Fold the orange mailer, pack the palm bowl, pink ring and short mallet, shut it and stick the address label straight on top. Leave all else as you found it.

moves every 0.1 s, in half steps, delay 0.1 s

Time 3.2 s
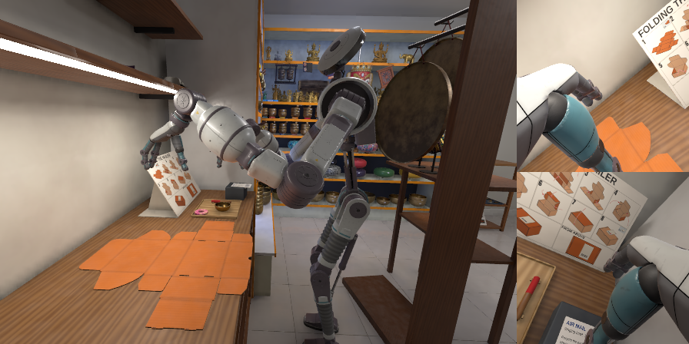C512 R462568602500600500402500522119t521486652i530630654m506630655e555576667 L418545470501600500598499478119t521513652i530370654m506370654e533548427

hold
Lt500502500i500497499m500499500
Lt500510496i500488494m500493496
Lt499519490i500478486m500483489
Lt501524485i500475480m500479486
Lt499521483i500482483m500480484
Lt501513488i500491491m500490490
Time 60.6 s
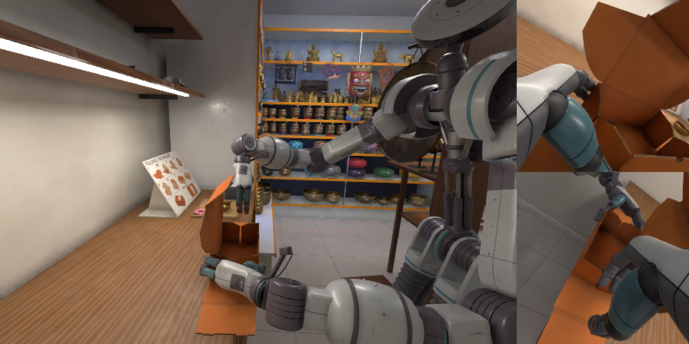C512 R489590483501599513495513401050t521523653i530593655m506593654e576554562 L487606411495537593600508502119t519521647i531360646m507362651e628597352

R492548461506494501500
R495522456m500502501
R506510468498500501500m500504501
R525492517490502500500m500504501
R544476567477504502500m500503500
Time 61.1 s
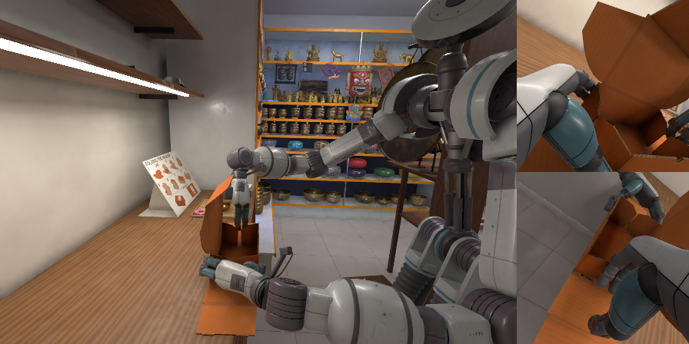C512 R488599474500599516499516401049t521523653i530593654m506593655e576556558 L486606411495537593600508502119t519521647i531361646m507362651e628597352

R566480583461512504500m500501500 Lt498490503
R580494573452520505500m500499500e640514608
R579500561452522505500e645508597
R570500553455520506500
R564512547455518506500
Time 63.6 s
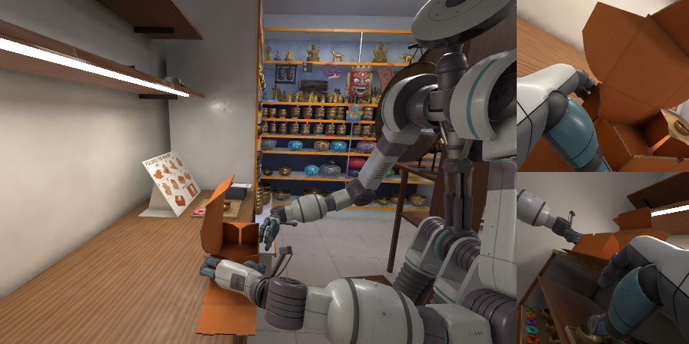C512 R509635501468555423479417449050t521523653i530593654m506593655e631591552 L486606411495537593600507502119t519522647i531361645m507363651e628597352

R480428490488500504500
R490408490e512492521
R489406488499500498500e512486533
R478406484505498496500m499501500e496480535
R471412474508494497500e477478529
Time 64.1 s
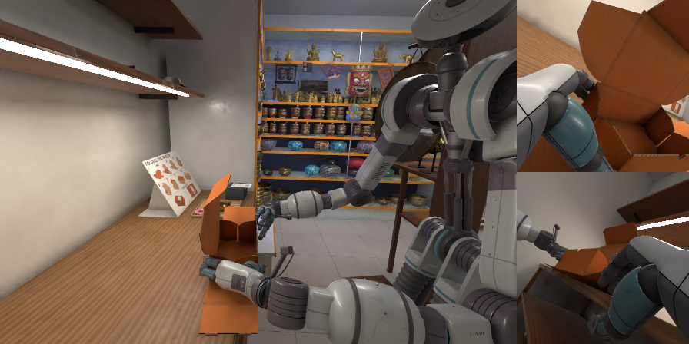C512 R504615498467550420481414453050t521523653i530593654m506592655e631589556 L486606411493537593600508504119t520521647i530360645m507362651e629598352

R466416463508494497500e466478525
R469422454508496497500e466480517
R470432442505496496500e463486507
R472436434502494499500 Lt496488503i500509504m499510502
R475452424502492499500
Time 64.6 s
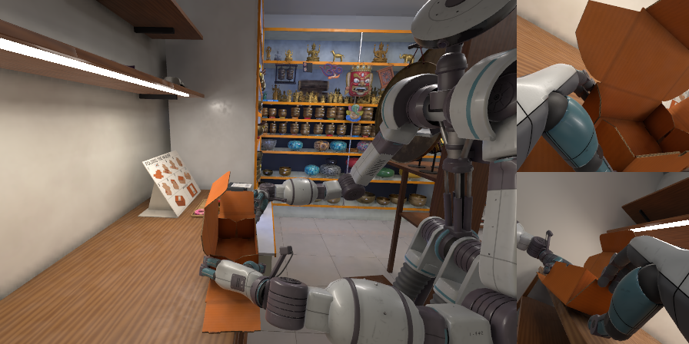C512 R496595487472556422481417447049t521523653i530592654m505593655e621584559 L487606411494537593600507503119t520522647i530361645m508363651e628597352

R477458418503490500500
R478476422506488498500
R478492432512484496500e433480487 Lt497489503i500507503
R480506448515484497500i500505501e436476494
R484508467515488497500i500504501 Lt498490503i500506502m499509502
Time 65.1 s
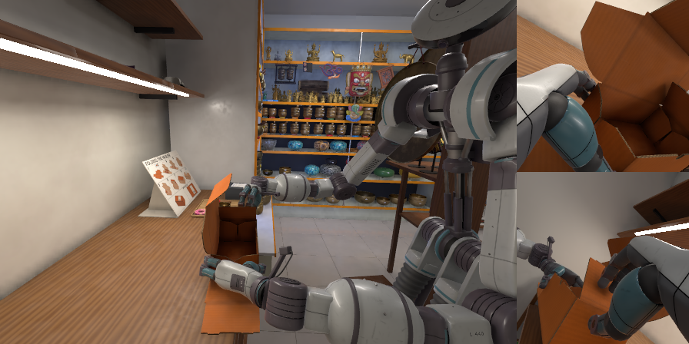C512 R491588468482561423486421440049t521523653i530591654m505593655e606581555 L487606411495537593600507502119t519522647i531361646m507363651e628597352

R490512480513492498500
R493510483513492498500 Lt498491503i499505502m499508502
R493510487512494499500i499501500 Lt498491502i499505501
Li500504501
hold
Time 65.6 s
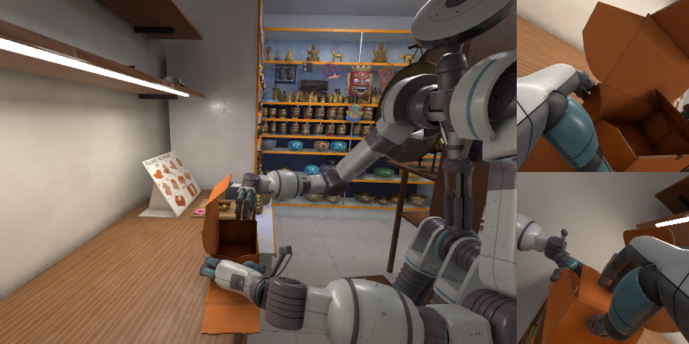C512 R489590464489569429490428431051t522522653i530595655m505593655e599577555 L487606411495537593600507502119t519522647i531361646m507363651e628597352

Ri500499500 Li500505502
Li500506502
R496504495504496499500i501498500m501499500 Lt499496501i500503501m500504501
R496508495509492499500 Lt500501500i500500499m500501500
R494508495512490499500 Li500499500m500499500
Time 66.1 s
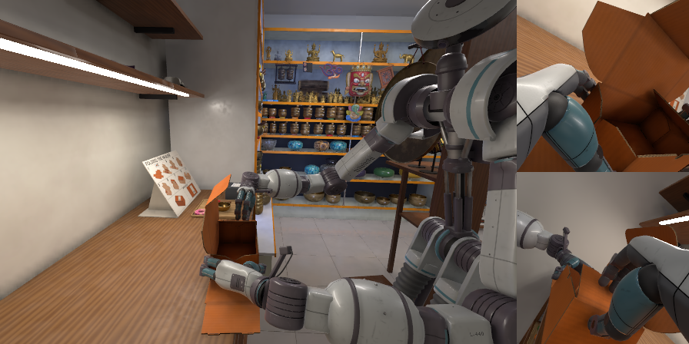C512 R488591463491572431491430429051t522522653i530594655m506593654e597576555 L487606411495538593600507502119t520522647i531360645m507362651e628597352

R495510496514488499500i500498500 Lt500501499i500499499m500500499
R495508496516488498500i500499500
R495506496516488498500
R495506496516488498500m500498500
R496506498514488499500 Li500501501m500501501
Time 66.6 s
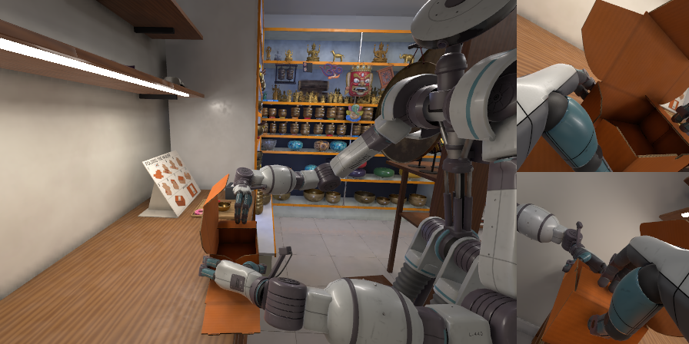C512 R487593463498580440498440420050t522523653i530593655m506594655e589571555 L487607411496537593600507502119t520523646i531358644m507361650e628597352

R497504500512492499500 Lt499499501
Rm499499500 Li500502501
hold
hold
Lt499497501
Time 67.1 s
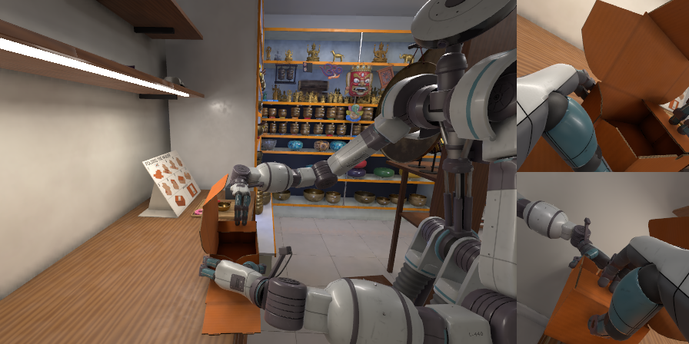C512 R487593463500583444501444417050t521523653i530593655m505594655e586569555 L487606411495537593600507502119t520524646i531359644m507361650e628597352

Rm500498499
hold
L501498502t499497501
Lt499496501i500502501m500502501
Lm500502500
hold
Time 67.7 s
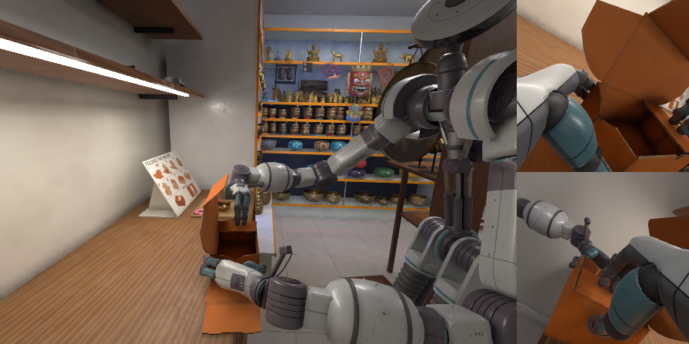C512 R487593463500583444501444417050t521523653i530593655m505593654e586569555 L487606411495537593600507502119t519523646i531359645m507361651e628597352

hold
R499504498504500499500m501499501 Lt499499499i501499499m500499499
R499504498510498500500 Lt498500499
R499504498513498501500 Li501499499m500499499
R499506498512498499500 L502500499i501500499m500500499
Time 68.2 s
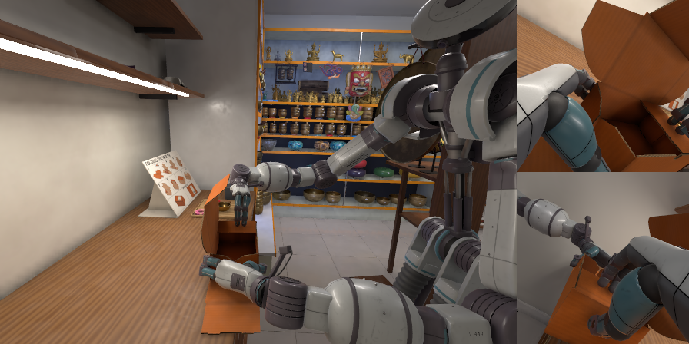C512 R487593463501585448502448415050t521523653i530593655m506593655e585567555 L487606411495537593600507502119t518523645i531357643m507360649e628597352

R499504498507498500500 Lt499500500
Lt499501500
R500502500
Rm499498499 Lt500501500
Lm501500500
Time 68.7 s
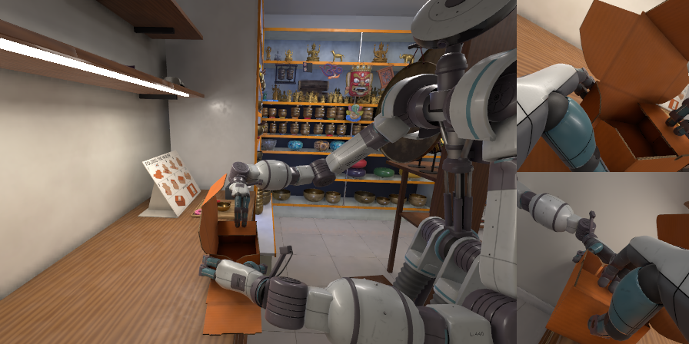C512 R487594463501587451503451413050t521523653i530593655m506593655e584566555 L487606411495537593600507502119t518525645i531357642m507359648e628597352

R499502498503500500500 Lt503500500i499493497m499500500
R496504491517498500500 Lt503496502i498495498m499501500
R493506483533496501500e462462503 Lt502493503i498499500m499503501
R492506479542498504500 Lt500491503i500505502
R494510482544498505500 Lm500504501
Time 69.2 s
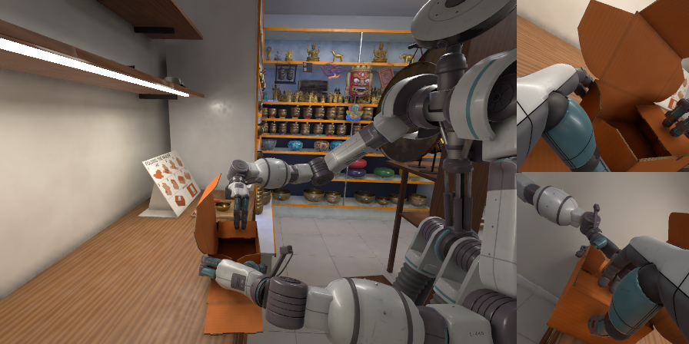C512 R486595461501594465505465407049t521523653i530593655m506592654e578560555 L487606411495537593600507502119t520524645i530352641m506359648e628597352

R499514486543500508500 Lm500504501
R501514487544502513500m500500501 Lt500493503i500502501m500505501
R502514489539502513500m500501501 Lt499492503i500503501
R503514490537502513500 Lt499493502m500505501
R501514492532502514500 Lt499494502i500501501
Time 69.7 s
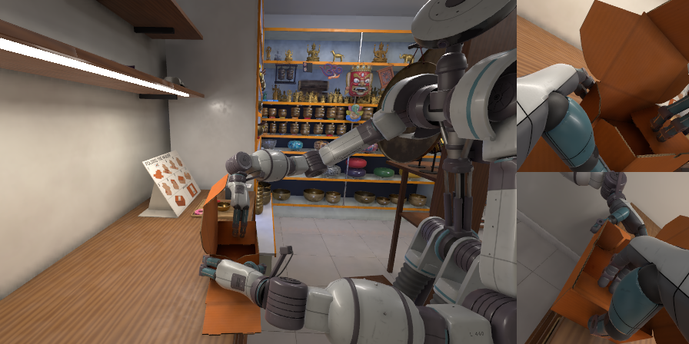C512 R486599459492600501505502400050t521522653i530593655m505592655e570553554 L487606411496537593600507502119t519521646i530357642m506360648e628597352

R501514492531504512500 Lt499495502
R500514493531504512500 Lt499496502
R500514493528504512500i500501500m501501500 Lt499496501
R499510496519502509500 Lt499497501i501500500
Rt500503500 Lt499498501
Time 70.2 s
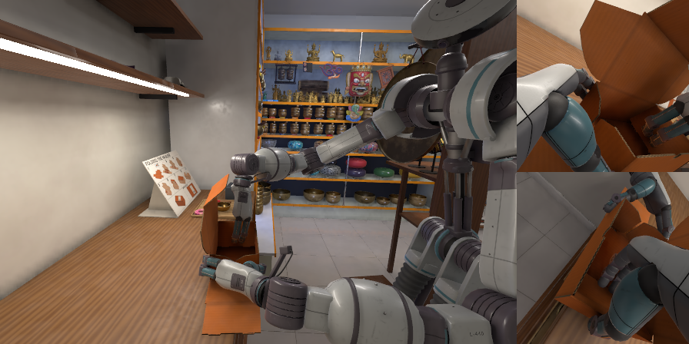C512 R485602458482594528500529404052t521521653i530593655m506593655e566551551 L487606411496537593600507502119t518521646i530357643m506360648e628597352

Lt499498501i501499500m500504501
Ri499500499 Li499498499
Rt500502500m499498500 Lt500498500m501503501
R501504502499500498500t500504500i500498500 Li499498499
R501506504t501513498i500492499m500496499 Lt500499500
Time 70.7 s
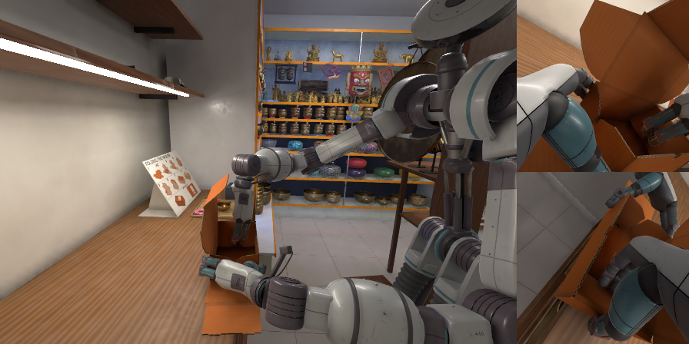C512 R485602458482594529500530404052t521521653i529594654m506593655e566551551 L487606411495537593600507502119t519522646i530354642m507360648e628597352

R500508507496498498500t502523496i500486498m500493498 Lt499498501m500504501
R499510506494498499500t502525495i500485497m500492497
R499510506494500499500t502520496 Lt499497501i499501500
R498508504494500499500t502518496i500489498m500494499
R498508504494498499500i500490498m500494500 Lt500496501
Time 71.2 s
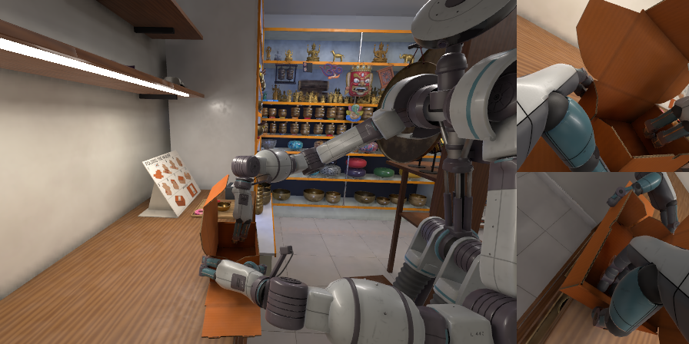C512 R485604460482595525501526403025t522537651i530581653m506584652e568552552 L487606411495537593600507502119t517523646i530354641m506360649e628597352

R498510504494498499500t501515496i500489498 Lt500495502i500501501
R499514506494498499500t501516496i500488497m500496500 Lm501505502
R499516508493498497500i500488497m500495499
R497518510t502517495i500487497
R498520511496500498500 Lt500497501m500504501
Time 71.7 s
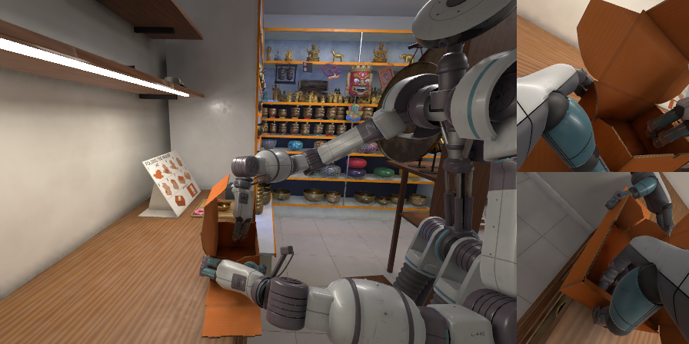C512 R485604460482596520502520402021t522538651i530579653m505580652e569552554 L487606411495537593600507503119t518522646i530355642m507360649e628597352

R497522512496500498500
R498524514496498498500 Lt500498501i500500499
R496526515496498498500
R496530515496500498500 Li500499500
hold
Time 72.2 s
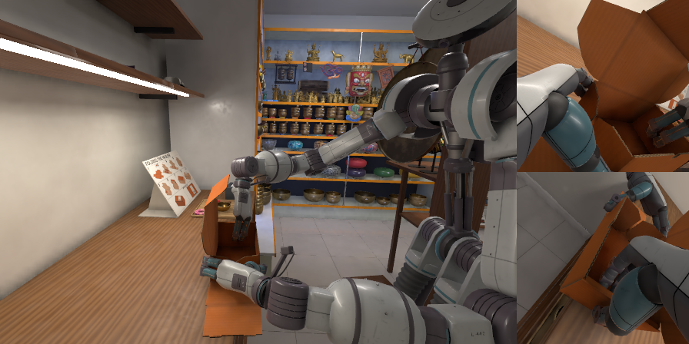C512 R485604461483598514503515401020t522539651i530579653m505579652e571554555 L487606411495537593600507502119t518522646i530354641m507360649e629597352

Lt499497501i500500501
R497532512506500498500 Li500501500
R498536511512500499500 Lt499498501m500504501
R497540510514502499500 L494500499
R497544510513502498500 Li500499500
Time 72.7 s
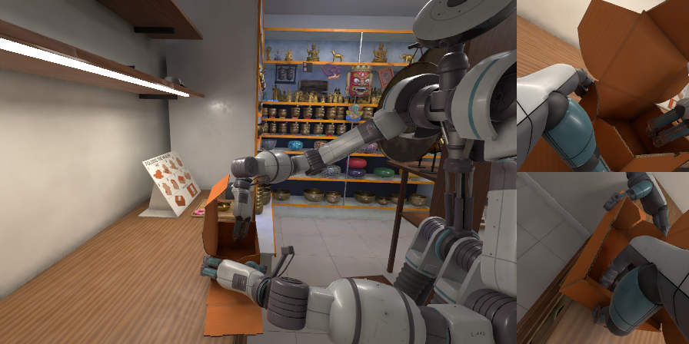C512 R485605461483597517502518402021t521537651i530577652m505579652e570553554 L488606411495537593600507502119t518523646i530355642m507360649e628597352

hold
R498540514507500500500t503520495i500491498
hold
Lt500498501m500503501
Lt501499500
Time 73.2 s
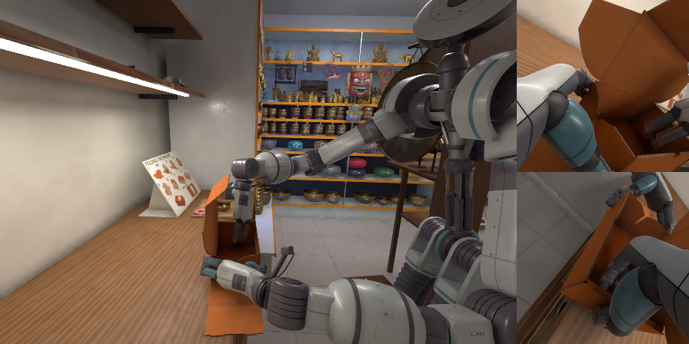C512 R485606461482597519502520402022t521536652i530577652m505579652e570553554 L488606411495537593600507502119t519523646i530353642m507360649e628597352

R497528512503498498500 Li500499499m499502500
R497518512
R497510512503498498500e497492507 Lt499498501
R498502511502498499500 Lt498496502i500501501m500503501
R499502508 Lt498495502i500502501
R499502506
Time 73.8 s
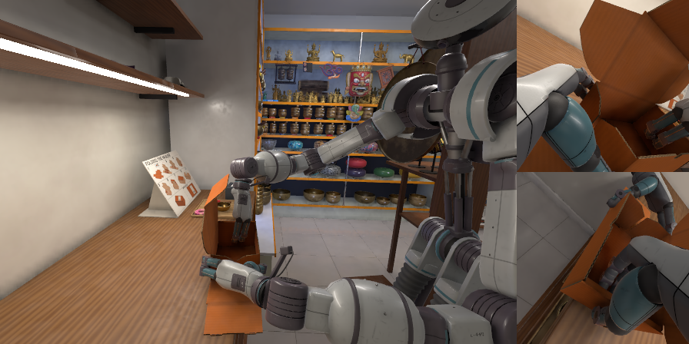C512 R485605462483597519503519402021t522537652i530579653m505580652e570552555 L487606411495537593600507502119t519523646i530353641m507361649e628598352

hold
hold
Lt501497501
Rt501518494i499489497
hold
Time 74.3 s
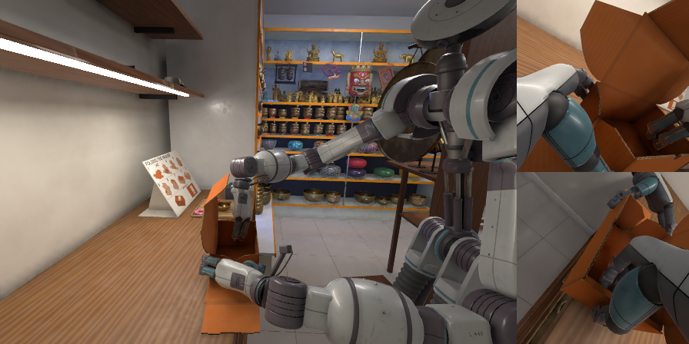C512 R485605462483597519503520402021t522538652i530579653m505579652e570552555 L487606411495537593600507502119t518522646i530355642m507360650e628597352

Li500499500
Lt500498501
hold
Lt501499500m501502500
R501504502497498500500 Li500499499
R500502503492498499500 Lt502499500m500502500
R501500504487498499500 Lt500498501
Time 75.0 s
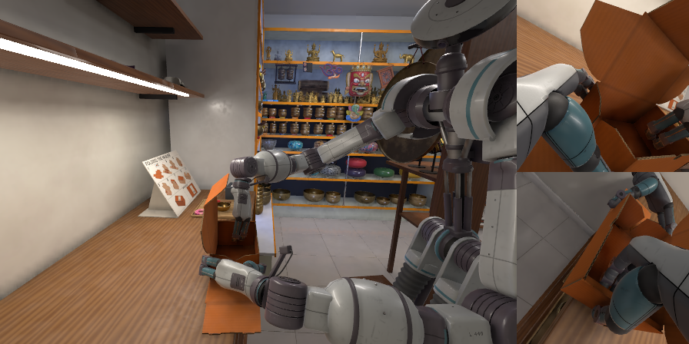C512 R485605462483597517504518402020t522539652i529579653m505579652e570553556 L487606411495537593600507502119t519523646i530353641m507360649e628597352

R501500504487498499500t501518494i500486496m501494499 Lt500496502i500501501m500504501
R502500503487498499500 Lt499495502i500502501
R501500502487498499500 Lt499494502
R500500500492498499500
R500502500t501516496i500488497m500496499
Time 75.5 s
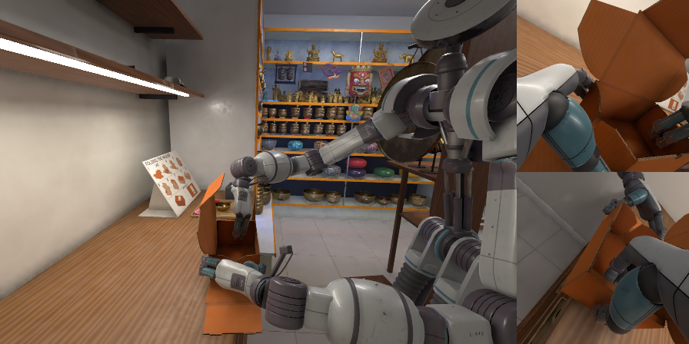C512 R485605463484599505506506400013t521542651i529575652m506576652e574554558 L487606411495537593600507502119t519523646i530354642m507359649e628597351

Lm501505501
Rt501515496i500488497m500496499
Rt501516495i500487496m500495499
Rt501516495i500487496
Rt502516495m500496499
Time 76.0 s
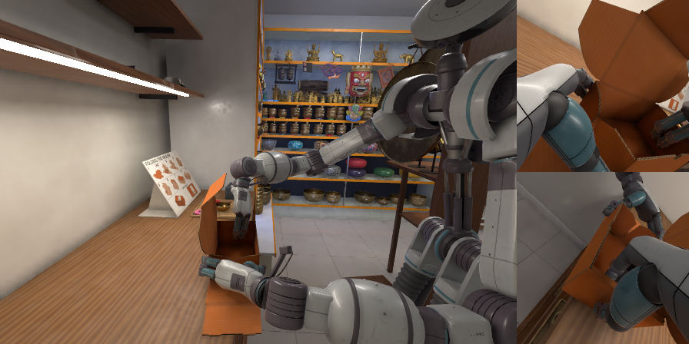C512 R485605463484599504506505400006t521545651i529571653m506572652e574554558 L487606411495537593600507502119t518523646i530354642m507360649e628597351

Rt502516495i500489496m500497499
Rt502517495m500497499
R501502494508502501500m500496499
R501504492521502502500t502518494i500488496
R500504490527504503500
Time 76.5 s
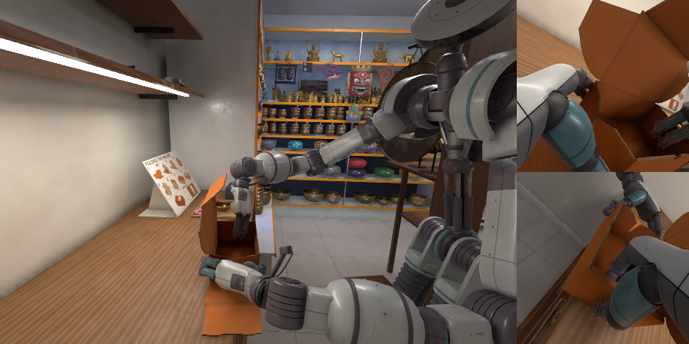C512 R485605463483598508505509401005t521546652i529570653m506571652e572553557 L487606411495537593600507502119t518523646i530354642m507360649e628597351

R500508490528504502500
R501508492528504502500
R501510492526504501500
R501510494518502501500
hold
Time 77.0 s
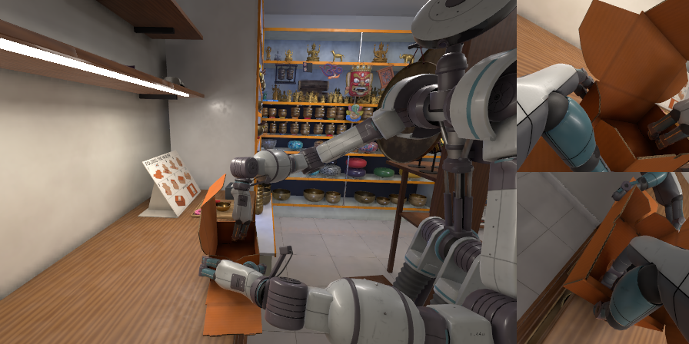C512 R485606462483594531501531405006t521543652i530569653m506570652e566550552 L487606411495537593600507502119t519523646i530354642m507360649e628597351

Lt498496501
hold
Rt501517495i500492497m500498500
R502508496t500507498i500497499m500499500
R501510494t500499500i500501500m500501500
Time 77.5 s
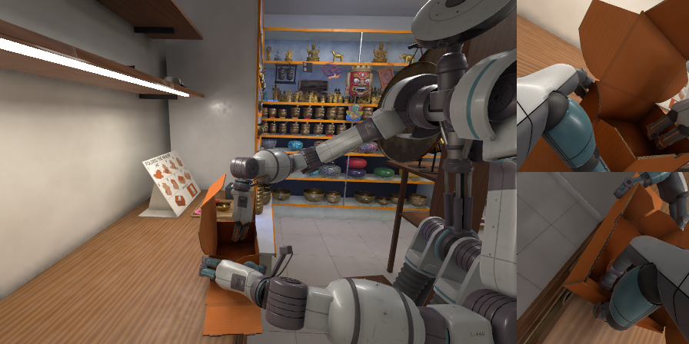C512 R485606462482593532501532405006t521542653i530569653m506570652e566550552 L487606411495537593600507502119t519523646i530354642m507360649e628597351

R501510492
Rt500501500i500502500m500502500
R500504493t501502499m500502500
Rt501501499i500503500m500503500
hold
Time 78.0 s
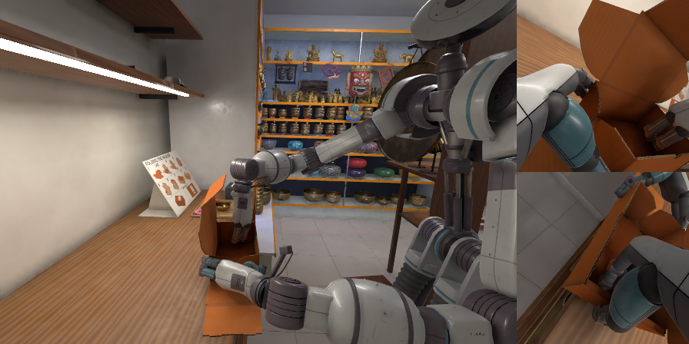C512 R485607461482593532502533406014t521538653i530571652m506572652e566551551 L487606411495537593600507503119t518523646i530354642m507360649e628597351

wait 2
Rt500503499
R502500499t500501499i500502500m500503500
R500492500499500498500t500497500i500508501m500508501
R498478501496500498500t500491501i500513502m500512502
R496464505491500494500t500487501i500515502m500514502
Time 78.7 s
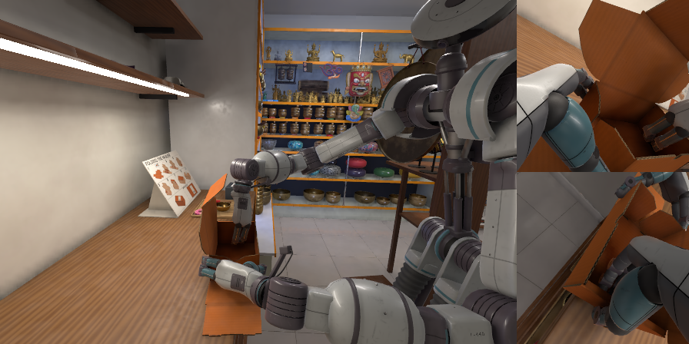C512 R485606461483593532502532405023t521535652i530578653m506579653e565550551 L487606411495537593600507502119t518523646i530354642m507360649e628597351

R495454511486500491500t500487501i500512501m500512501
R495444516477500485500t500493500
R496434518471498481500t500498500i500504500
R495438524470498480500
R494450529473498483500
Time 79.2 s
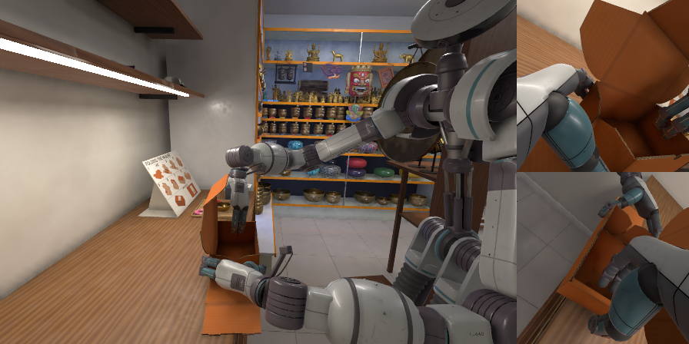C512 R484591464493599514506514401050t521522653i530593655m506593654e566547555 L487606411495537593600507502119t518523646i530355642m507360649e628597352

R494476536479500488500
R495498538486500495500
R497516527493500497500
R499524513e506502505
R500528503
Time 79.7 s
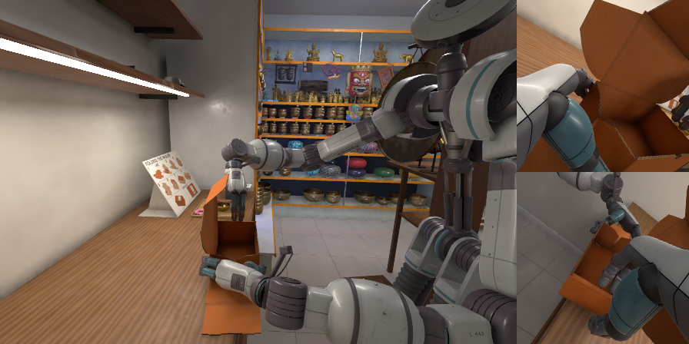C512 R483588471500600499507499400050t521523653i530593655m506593654e569548559 L487606411495537593600507502119t518523646i530355642m507360649e628597352

R500528500
R501530502m500501502
Lt499497501
hold
Rm499504504
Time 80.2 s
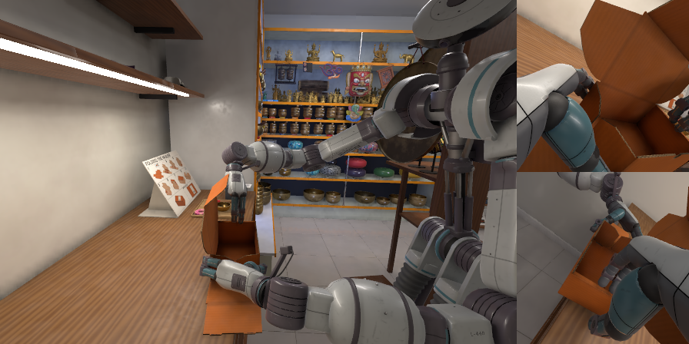C512 R483590470499600498507498400049t521523653i530593655m506591652e570549559 L487606411495537593600507502119t519522646i530355642m507360649e628597352

Rm499504505 Lt500498501m500504501
Rm499505505 Lt499499500m500501500
Ri500499500m500502503 Lt499500500m500499500
Lt499501499i500499499m499499499
Ri500497500m501498499 Lt502502499m500499499
